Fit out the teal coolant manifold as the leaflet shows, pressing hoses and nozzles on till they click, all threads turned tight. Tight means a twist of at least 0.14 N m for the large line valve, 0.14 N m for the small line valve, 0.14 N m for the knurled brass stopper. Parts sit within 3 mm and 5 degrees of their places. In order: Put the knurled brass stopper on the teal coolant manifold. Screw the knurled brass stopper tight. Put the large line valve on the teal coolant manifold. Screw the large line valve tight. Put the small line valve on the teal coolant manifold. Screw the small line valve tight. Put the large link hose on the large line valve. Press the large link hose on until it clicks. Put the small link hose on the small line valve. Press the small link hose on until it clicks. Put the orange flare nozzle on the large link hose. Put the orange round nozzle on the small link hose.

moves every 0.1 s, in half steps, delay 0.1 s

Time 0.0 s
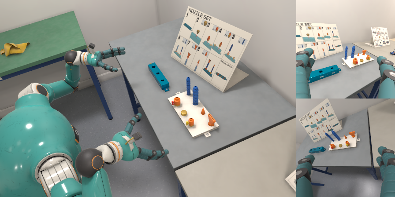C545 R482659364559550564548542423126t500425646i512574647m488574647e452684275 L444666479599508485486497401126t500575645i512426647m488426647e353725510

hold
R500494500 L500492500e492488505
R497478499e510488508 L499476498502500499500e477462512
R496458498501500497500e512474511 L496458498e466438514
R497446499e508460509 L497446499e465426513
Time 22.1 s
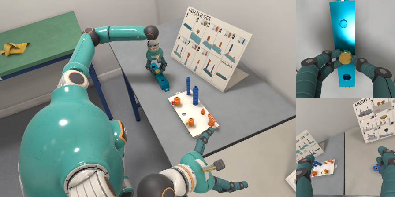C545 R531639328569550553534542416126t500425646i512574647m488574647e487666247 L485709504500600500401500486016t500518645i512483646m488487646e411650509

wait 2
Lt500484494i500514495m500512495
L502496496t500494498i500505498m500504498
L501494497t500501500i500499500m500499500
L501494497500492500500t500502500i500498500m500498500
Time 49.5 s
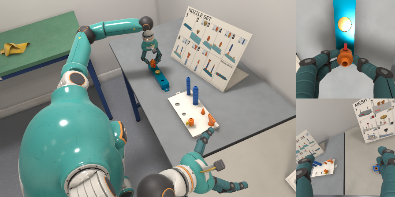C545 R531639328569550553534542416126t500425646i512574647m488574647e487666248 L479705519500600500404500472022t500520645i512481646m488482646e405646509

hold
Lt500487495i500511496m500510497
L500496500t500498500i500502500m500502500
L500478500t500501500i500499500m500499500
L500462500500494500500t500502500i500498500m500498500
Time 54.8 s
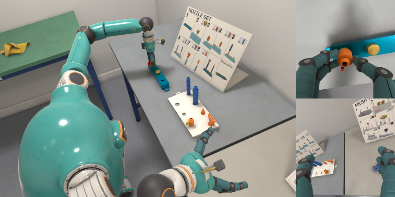C545 R531639328569550553534542416126t500425646i512574647m488574647e487666247 L479705518500600500505500400022t500520645i512480646m488482646e405646509

L499498503500600500500
L502498503500600500500
L502498503500600500500
L502498503502600499500
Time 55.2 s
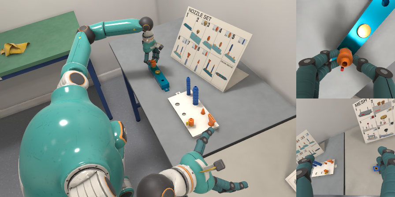C545 R531639328569550553534542416126t500425646i512574647m488574647e487666248 L479705518500600500436500423022t500520645i512480646m488482646e405646509

L502498503502594499500
L503498501500560500500
L503498501500522500500
hold
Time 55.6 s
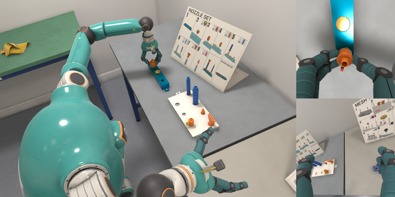C545 R531639328569550553534542416126t500425646i512574647m488574647e487666248 L479705519499600500403499476022t500520645i512480646m488482646e405647509

hold
Lt500483494i500513496m500513496
L503492501t500494498i500505499m500504499
L503476501t500501500i500499500m500499500
L502460499500492500500t500502500i500498500m500498500
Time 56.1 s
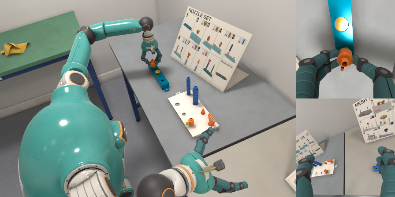C545 R531639328569550553534542416126t500425646i512574647m488574647e487666248 L479705519499600500403500477023t500520645i512480646m488481646e405647509

L502466499500456500500t500502500i500496500m500496500e501480497
L499490498500416500500t500505500i500494500m500493500e499488498
L499502498500398500500t500505500i500496500m500494500
L499504498498396501500t500504500i500497500
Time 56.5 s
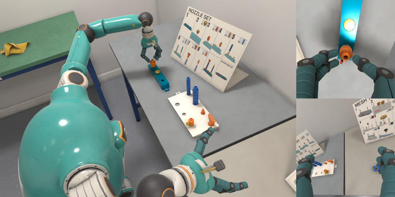C545 R531639328569550553534542416126t500425646i512574647m488574647e487666247 L479699519500600501420500440031t500524645i512475646m488477646e405644509

L501500497499394498500m500497500
L501500497499394498500t500501500
L500500500500394500500t500501500
L502500499500394500500
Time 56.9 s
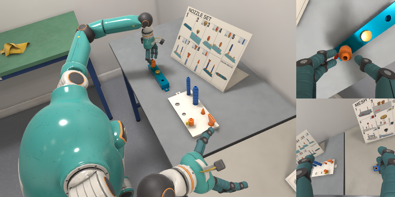C545 R531639328569550553534542416126t500425646i512574647m488574647e487666247 L479700518500600500486500401037t500527645i512473646m488473646e405644509

L502500499500394500500
L502500499500394500500
L502498499500394500500
L500500500499394498500e504492500
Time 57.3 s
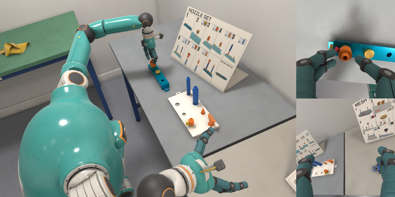C545 R531639328569550553534542416126t500425646i512574647m488574647e487666247 L479700518500600501552501415037t500528645i512473646m488473646e405644509

L501500502499394498500
L501500502500394500500
L502502499498394501500
L501500502500396500500
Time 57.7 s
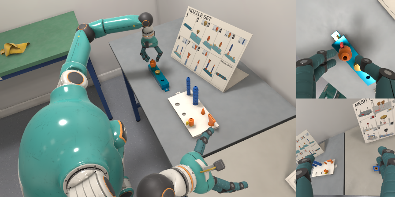C545 R531639328569550553534542416126t500425646i512574647m488574647e487666247 L479700518500600500599500487037t500528645i512473646m488473646e406644509

L501498502500396500500
L501498502499394498500
L501500502499394498500
L498500501500394500500
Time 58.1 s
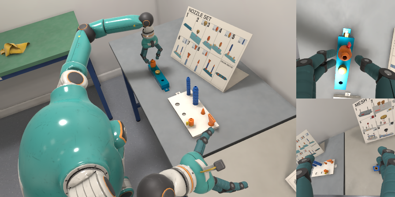C545 R531639328569550553534542416126t500425646i512574647m488574647e487666247 L480700519500600500585500552037t500528645i512473646m488473646e406644509

L498500501498394501500
L498500501498394501500e502490499
L500500500500394500500
L500500500500394500500
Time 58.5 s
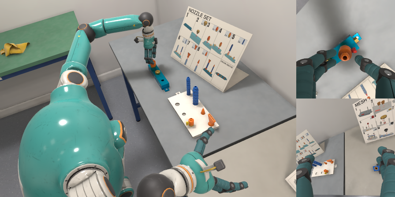C545 R531639328569550553534542416126t500425646i512574647m488574647e487666247 L479700519500600500513500599037t500528645i512473646m488473646e406642508

L498500501500394500500
L498500501500394500500
L498500501500396500500
L498500501500394500500
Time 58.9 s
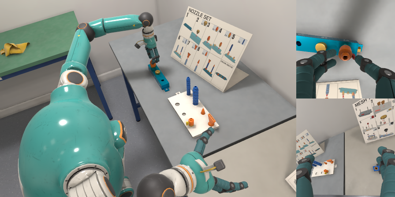C545 R531639328569550553534542416126t500425646i512574647m488574647e487666247 L479700519500600500447500585037t500528645i512473646m488473646e406642508

L498500501500394500500
L498504501499402498500
L499522498499438498500
L499536498500476500500
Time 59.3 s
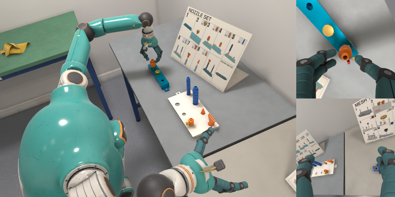C545 R531639328569550553534542416126t500425646i512574647m488574647e487666247 L479700519500600500402500519037t500528645i512473646m488473646e405642508

L500528500
hold
L502502499
hold
